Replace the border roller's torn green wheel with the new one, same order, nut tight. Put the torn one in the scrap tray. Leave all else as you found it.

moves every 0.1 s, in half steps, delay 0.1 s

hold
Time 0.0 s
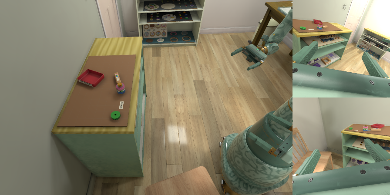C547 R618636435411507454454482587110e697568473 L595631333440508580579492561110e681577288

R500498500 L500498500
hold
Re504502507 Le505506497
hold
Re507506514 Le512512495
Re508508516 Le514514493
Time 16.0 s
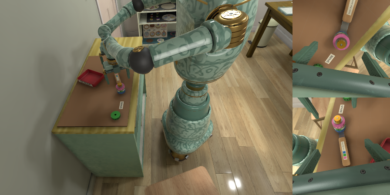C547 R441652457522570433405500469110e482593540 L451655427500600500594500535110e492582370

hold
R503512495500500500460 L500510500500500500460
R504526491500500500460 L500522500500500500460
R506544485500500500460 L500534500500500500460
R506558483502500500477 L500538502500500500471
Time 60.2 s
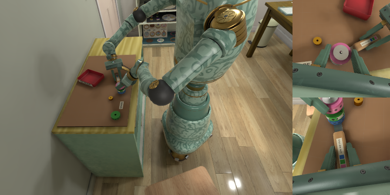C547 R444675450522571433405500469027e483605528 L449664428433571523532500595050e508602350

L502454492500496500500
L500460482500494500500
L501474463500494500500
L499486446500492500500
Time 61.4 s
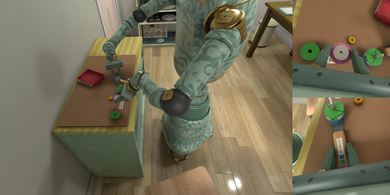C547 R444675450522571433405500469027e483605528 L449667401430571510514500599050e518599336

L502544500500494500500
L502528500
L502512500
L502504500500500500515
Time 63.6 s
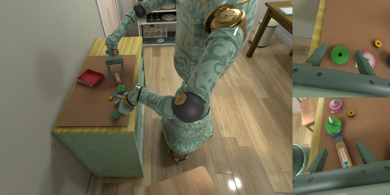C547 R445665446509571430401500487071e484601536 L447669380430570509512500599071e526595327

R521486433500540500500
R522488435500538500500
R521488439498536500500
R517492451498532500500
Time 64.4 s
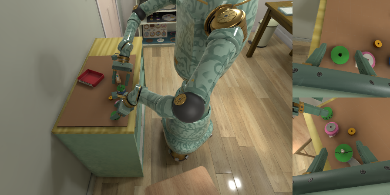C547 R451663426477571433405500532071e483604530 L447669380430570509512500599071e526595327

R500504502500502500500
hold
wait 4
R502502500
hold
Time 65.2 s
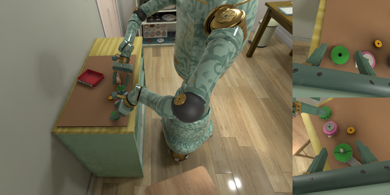C547 R451664426477571433405500533071e483605530 L447669380430570509512500599071e526595327

hold
R500498500
hold
R500506500500500500494 L500506502500500500494
R502520500 L499522504
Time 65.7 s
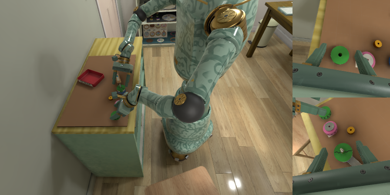C547 R451664426477571433405500533071e484605529 L447669380430570509512500599071e526595327

R502530500 L499532504
R502530500 L500532502
R500520500 L500522500
R502510500 L502510500
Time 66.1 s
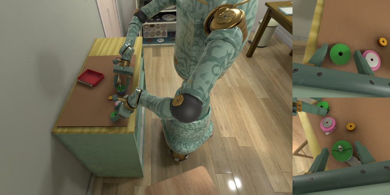C547 R451670426477571433405500533065e485608528 L446675381430570509512500599065e525598329

hold
hold
R500498500500500500480 L502498500500500500480
hold
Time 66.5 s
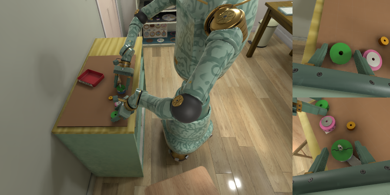C547 R451670426477571433405500533054e485608528 L446676381430570509512500599051e526599330

L500500500
hold
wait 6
R500484500 L500486502500502500500
R500468500e490480508 L501468504500504500500
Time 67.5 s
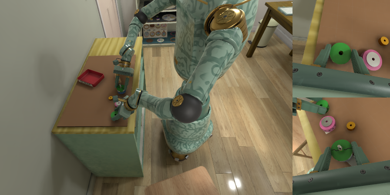C547 R451670426477571433405500533050e485608528 L446676381430570509512500599050e526599330

R500454500 L504448516500508500500
R500448500 L511434532500510500500
R498448501500504500500 L517436554500512500500
R493456504500508500500 L523444574500514500500
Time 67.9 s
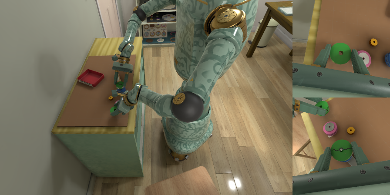C547 R451662426477571433406500533050e483604530 L447666384430570512517500598050e525593327

R478472513500512500500 L524454584500514500500
R462486521500514500500 L524460586500512500500
R442498533500520500500 L521470571500510500500
R425500543500526500500 L517480554500508500500
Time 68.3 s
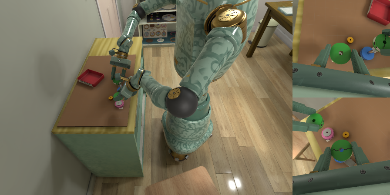C547 R445656429471571436409500542050e483601532 L453655403432571519527500596050e519592331

R413502550500530500500 L511496532500506500500
R406502553500532502500e498494501 L504508517500506500500
R403504556500534502500 L502510507
R401502558500534502500
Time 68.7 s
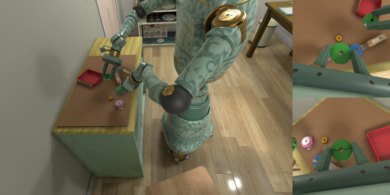C547 R429656438459571442419500558050e483601533 L454655409433571522531500595050e517593333

R405502557502534500500
R405502557502534500500
R418504549500530500500
R429510544500528502500
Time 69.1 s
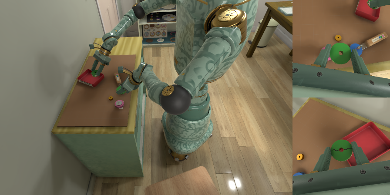C547 R408657450446571454435500576050e481601530 L454655409433571522532500595050e517593333

R449522532501526502500
R463534524502524500500
R481534512500518500500
R495528505500512500500
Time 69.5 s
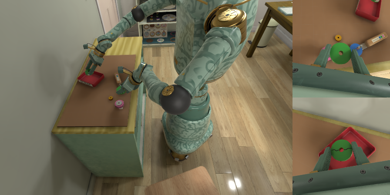C547 R396661458439571465451500587050e481603524 L454655409433571522532500595050e517593333

R502516500
hold
hold
hold
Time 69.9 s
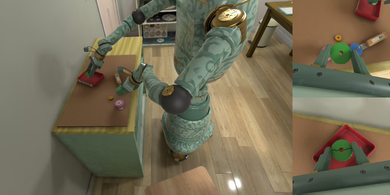C547 R395665458437571469456500590050e482605521 L454655409433571522532500595050e517593333

R500508498 L496498516
R503518497 L491498535
R503530495 L485500558
R503536497 L482500572
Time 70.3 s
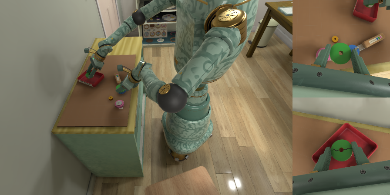C547 R395668458437571468455500590050e482606520 L453655414433571522532500595050e515594336

R503530497 L485502568
R502518499 L486506554
R502510499 L492518531e484510531
L497528514
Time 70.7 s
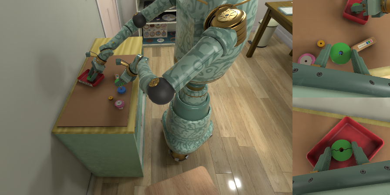C547 R395674457437571468455500590050e483609517 L449657427433571522532500595050e507597347

L501530502
R500500500500502500510 L504526501
L502514500
hold
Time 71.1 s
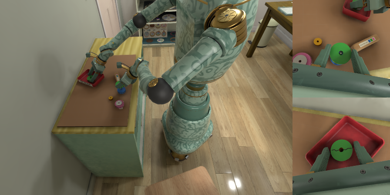C547 R395675457437571469456500590060e483609516 L449663428433571522532500595050e507601350

R502498500
hold
hold
hold
R500486500 L500500498
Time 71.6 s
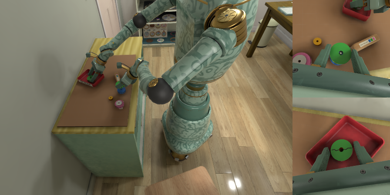C547 R395674457437571469456500590060e483609516 L449663428433571522532500595050e507600350

R500472500
R500472500500498500500 L502502500
R502480499500494500500 L502504500
R502480499500488500500 L502506500
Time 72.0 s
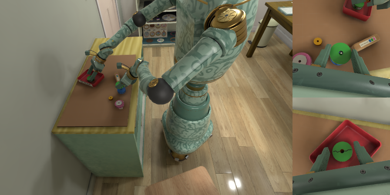C547 R395670457437571469456500590060e482608518 L449663428433571522532500595050e507601350

R504478499500482500496 L500506500
R514480495500476500500 L502504500
R526484494500470500500e496478534
R539490493500466500500e499480539
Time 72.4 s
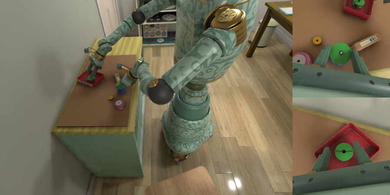C547 R396667457441571461445500584056e481605522 L449665428433571523532500595050e507601351

R547494495500464500500e503484538
R549496494498464500500e506488533 L500498500
R551496492498462500500e505490528
R551498492500462500500
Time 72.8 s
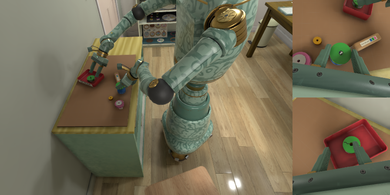C547 R405665455453571448426500567056e482601530 L449664428433571522532500595050e507601351

R551498494500462500500
R553498495500462500500
R551496494500462500500
R551496492500462500500
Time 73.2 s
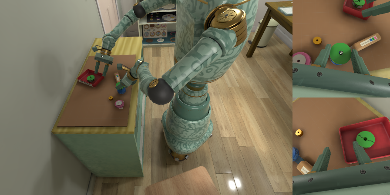C547 R416665454469571437410500544056e483601535 L449665428433571523532500595050e507601351

R553496495500460498500
R553496495498462500500
R552496497498462500500
R552498497500462500500
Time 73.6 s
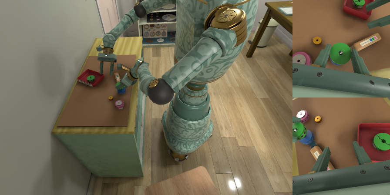C547 R427664453487571430402500518056e485601537 L449665428433571523532500595050e507601351

R550496496500462500500
R550496498500464500500
R546498499500466500500
R535502499500470500500
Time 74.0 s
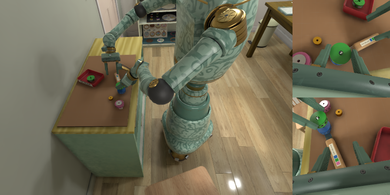C547 R438664452507570429400500490056e485601537 L449665428433571522532500595050e507601351

R525508500500474498500
R515512500500480498500
R506512500500488500500
R502506500500494500500
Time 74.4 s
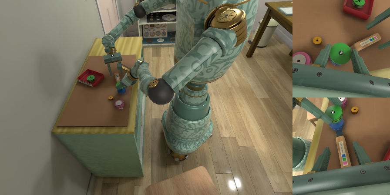C547 R443665452520570432404500471056e483601534 L449665428433571522532500595050e507601351

hold
hold
hold
L500512500
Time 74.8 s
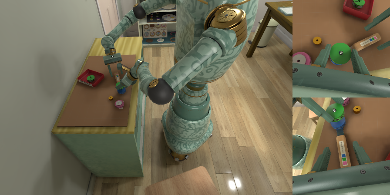C547 R444666452522570433405500469056e483602533 L449665428433571522532500595050e507601351

L502526500
L502530500
L500524500
L500514500
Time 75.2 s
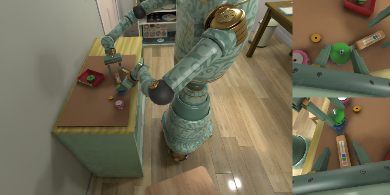C547 R444666452522570433405500469056e483602533 L449670428433571522532500595050e508604352

L502506500500500500516
hold
hold
hold
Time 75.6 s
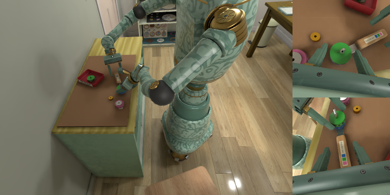C547 R444666452522570433405500469056e483602533 L449671428433571522532500595066e508605352

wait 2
R503512497500500500492 L500482500
R503524495 L501464496500498500500
R504532493 L500446485500492500500
R504532493 L499436471500488500506
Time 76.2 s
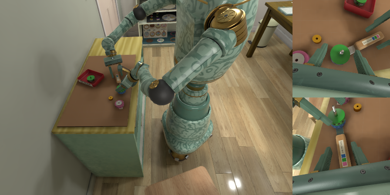C547 R444670452522570433405500469048e483603532 L449666427433571522531500595066e508603351

R504528493 L499444446500488500500
R503522495 L498466425500486500500
L498492411500486500500
R500502500 L500516411500486500500
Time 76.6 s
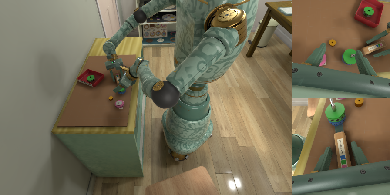C547 R445675450522570432405500469048e484606528 L449656415431571515521500598072e511597343

R500500502 L500540428500486500500
R500500502502500500460 L500554452500488500500
R500500500502500500460 L500552475500490500500
R500498500500500502460 L500538492
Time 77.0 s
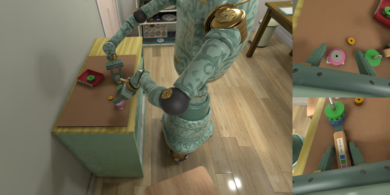C547 R444675450522571433405500469028e484606528 L449665401430571509512500599072e517598336

L502520499
R502498500500500500500
L502500500500498500500
hold
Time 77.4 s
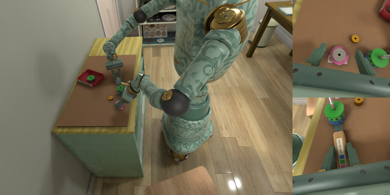C547 R444675450522571433405500469027e484606528 L449669400430571508511500599072e518601337

hold
L500498500
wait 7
L502514500500500500494
L502528500
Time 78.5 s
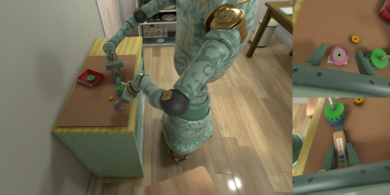C547 R444675450522571433405500469027e484606528 L449669400430571507510500599072e518601338

R500498498 L502534500
L500528500
L502516500
L502504500
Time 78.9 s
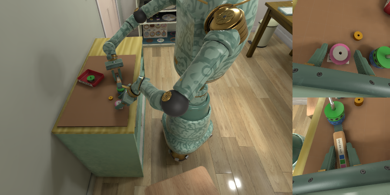C547 R444675450522571433405500469027e484606528 L449676401430571507510500599066e518605340

hold
L500498498500500500480
hold
hold
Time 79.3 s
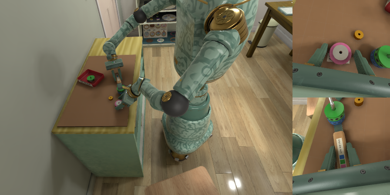C547 R444675450522571433405500469027e484606528 L449676401430571507510500599058e519605340

hold
hold
L502498500500500500495
hold
hold
L500500500
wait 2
L502486500500502500500
L501470502500504500500
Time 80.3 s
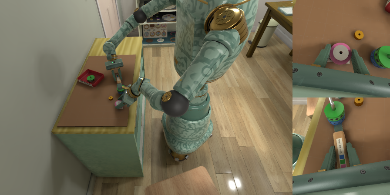C547 R444675450522571433405500469027e484606528 L449676400430571507510500599050e519605340

L500452508500506502500
L500442516500510500500e486464488
L500438531500512500500
L502442548500514500500
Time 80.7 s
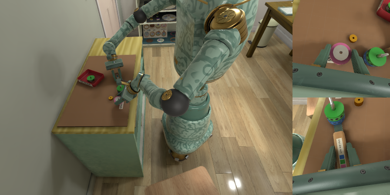C547 R444675450522571433405500469027e484606528 L449666403430571511516500599050e516598337

L502456566500514500500
L503468577500514500500
L503480577500512500500
L501486568500510500500
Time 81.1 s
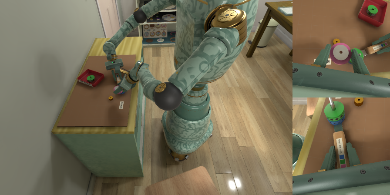C547 R444675450522571433405500469027e484606528 L449658415432571517524500597050e511596341

L501494552500508500500
L503504538502508500500
L503516519
L500526506500502502500
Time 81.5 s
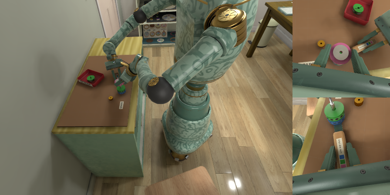C547 R444675450522571433405500469027e484606528 L449657427433571522531500595050e507598348

L501526502
L504524501
L502512500
hold
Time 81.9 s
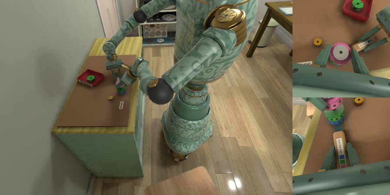C547 R444675450522571433405500469027e484606528 L449662428433571522532500595050e507601350

hold
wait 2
L500500498
hold
L502502500
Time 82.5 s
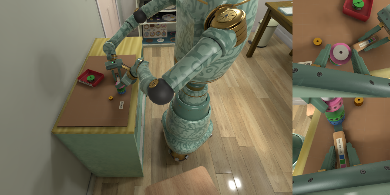C547 R444675450522571433405500469027e484606528 L449663428433571522532500595050e507601350

L502502500
L502502500
hold
hold
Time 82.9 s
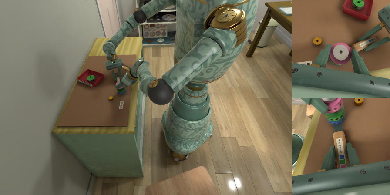C547 R444675450522571433405500469027e484606528 L449664428433570522532500595050e507601350

L500500500
hold
L498500500
hold
L500498500
L502496500
hold
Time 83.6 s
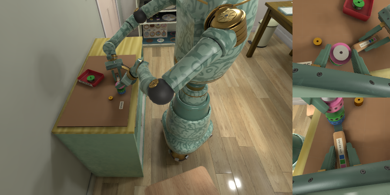C547 R444675450522571433405500469027e484606528 L449664428433571522532500595050e507601350

L500496500
hold
hold
L502500499
L504500499
